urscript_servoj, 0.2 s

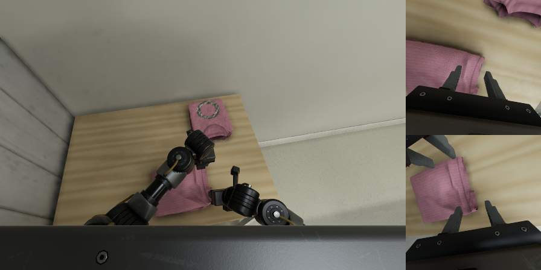R joints -3 20 -50 115 -12 -73 60, 317 -59 88, 34 26 -90, 16 -96 -22, 52. L joints 13 -5 -37 87 -8 -96 55, 437 16 88, 10 2 -99, 17 -99 -1, 52. Torso joints 946. Base. Head 0 58. Camera 117 1 827, 53 0 -85, 0 -100 0
servoj([-0.0519, 0.3496, -0.8679, 2.0140, -0.2136, -1.2784, 1.0413]) # right
rq_move(134) # right
servoj([0.2247, -0.0884, -0.6497, 1.5176, -0.1427, -1.6832, 0.9610]) # left
rq_move(133) # left
set_torso([0.946])
set_base([0.000, 0.000, 0.0000])
set_head([-0.0005, 1.0124])

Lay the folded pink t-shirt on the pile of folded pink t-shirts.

servoj([0.1315, 0.3598, -1.2074, 1.9672, 0.0605, -1.3496, 1.0487]) # right
servoj([0.2768, -0.1214, -0.6897, 1.4243, -0.1222, -1.6895, 1.0022]) # left
